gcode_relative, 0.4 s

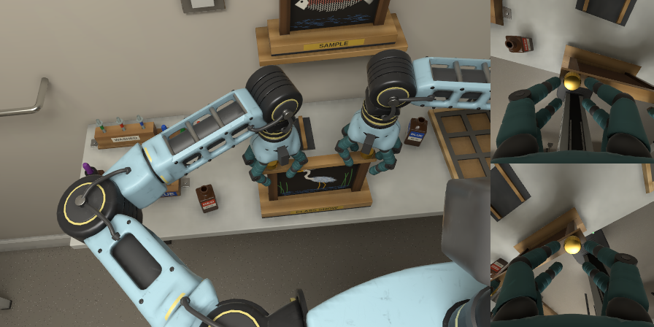R 417 -26 185, 0 0 -100, -51 -86 0, 33, tips 18 -24 131, 19 25 131, -19 24 131, -19 -24 131. L 416 149 184, 0 0 -100, 24 -97 0, 33, tips 18 25 131, 19 -24 131, -19 -24 131, -19 24 131. Base. Camera 11 199 894, 51 1 -86, -10 -99 -7

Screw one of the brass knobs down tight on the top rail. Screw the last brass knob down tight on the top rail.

T1 G91 G1 X2.2 Y-15.7 Z0.4 A0.3 B-0.4 C49.7 S32.8
T2 G91 G1 X12.5 Y-10.0 Z-0.4 A0.0 B0.1 C50.1 S32.6
